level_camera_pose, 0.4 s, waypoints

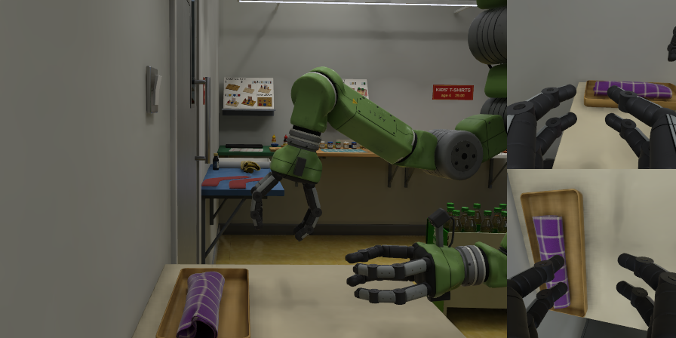R 50 223 949, -26 97 -1, 97 26 2, 60, tips 18 -38 146, 18 38 146, -18 38 147, -18 -38 147. L 162 253 760, -100 9 -4, -4 0 100, 34, tips 18 25 146, 18 -25 146, -18 -25 146, -18 25 146. Base. Camera 372, 0 12 99, 100 -1 0
R513556487474597499597526502060t500500500i500500500m500500500r500500500 L540563440400509496496500600034t500500500i500500500m500500500r500500500 B500500500

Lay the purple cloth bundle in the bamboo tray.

done
